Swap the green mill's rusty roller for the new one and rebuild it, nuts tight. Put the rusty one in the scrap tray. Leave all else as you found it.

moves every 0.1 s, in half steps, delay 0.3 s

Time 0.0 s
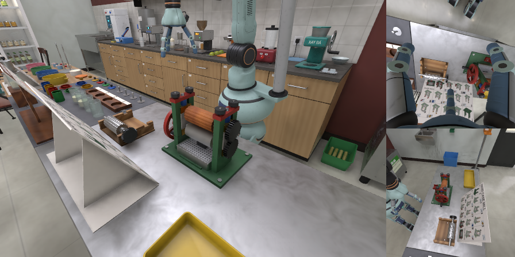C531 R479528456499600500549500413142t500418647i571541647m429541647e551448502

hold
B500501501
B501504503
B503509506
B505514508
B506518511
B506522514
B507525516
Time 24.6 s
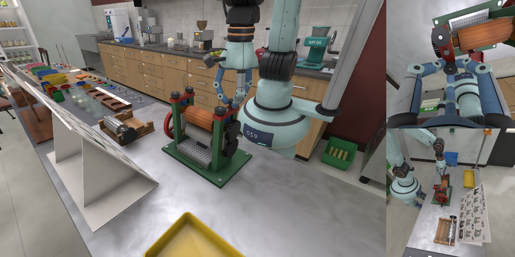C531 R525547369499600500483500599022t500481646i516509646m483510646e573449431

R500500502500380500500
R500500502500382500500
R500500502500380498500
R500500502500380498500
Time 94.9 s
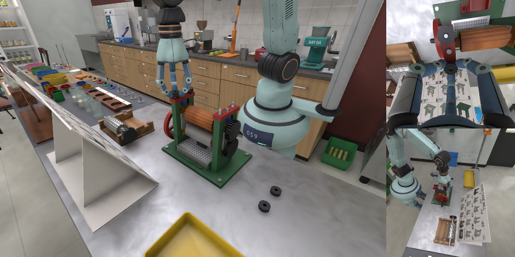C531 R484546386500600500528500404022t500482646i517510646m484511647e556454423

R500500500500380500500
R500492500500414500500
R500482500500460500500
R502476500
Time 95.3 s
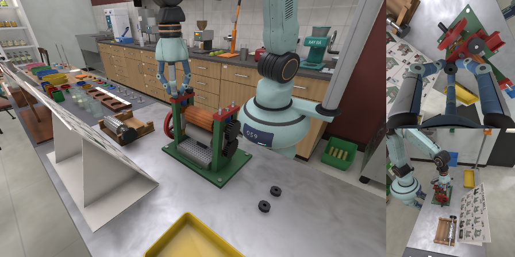C531 R484546386500600500593500463022t500482646i517510646m484511647e556454423

R500476500t500510495i488495495m512492494
R500482500t500508496i490497496m509493495
hold
Rm511493495
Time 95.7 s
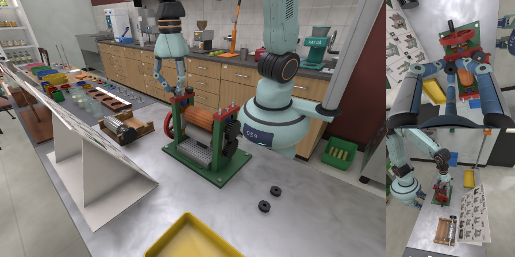C531 R484543386500600500600500502022t500482646i517510646m484511647e557453423

Ri491495496
hold
hold
R494492513500516500500
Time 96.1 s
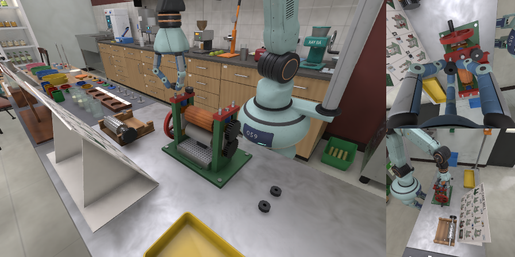C531 R484540386500600500600500501023t500482646i516511646m482511647e558453423

R490486531500536500500
R483490560500558500500
R476496586500574500500m513493494
R470500603500586500500t500509496i489494495m515492493
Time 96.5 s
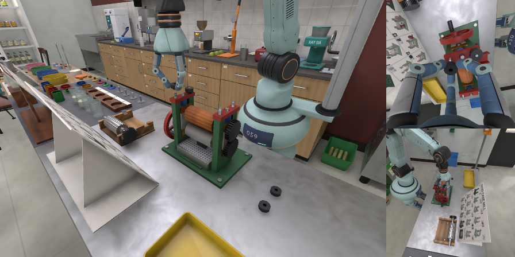C531 R483540387500600500600500497023t500482646i516511646m483512647e558453424

R467500609502592500500t500510495i488493494m516491492
R467500609502590498500t500511495i487493494m516491492
R469502609502592498500
R469506605502592500500
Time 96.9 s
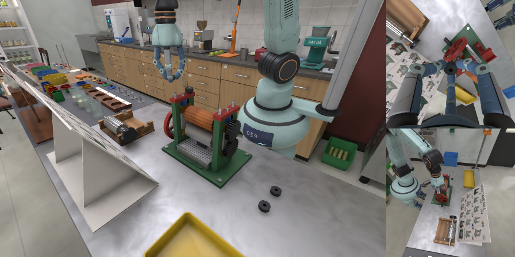C531 R478538405500600499584499446023t500482646i516511646m483512647e559452427

R470514601504596500500m515491492
R474532584504596500500
R480554566502596500500
R487578543502598500500
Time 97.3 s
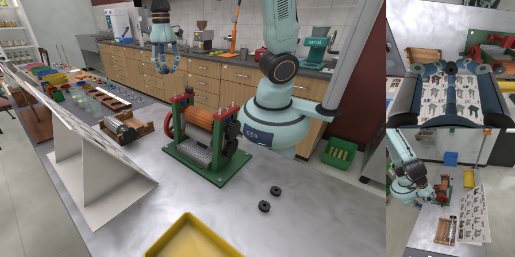C531 R472539428500600499529499404022t500483646i516511646m483512647e554453430

R493594523502598500500
R499606510502596498500
R500612502502592500500i486494493
R500614498502590500500
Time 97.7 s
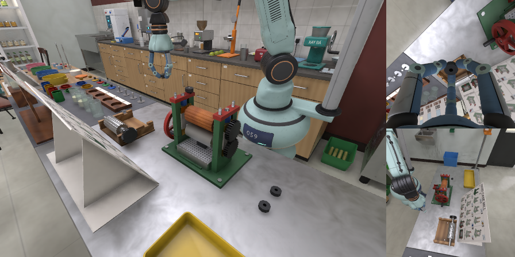C531 R467550443500600499457499410022t500483646i516511646m483512647e547455433

R502612498502590500500
R502604500502586500500
R502596500500580502500
R500572498500556502500
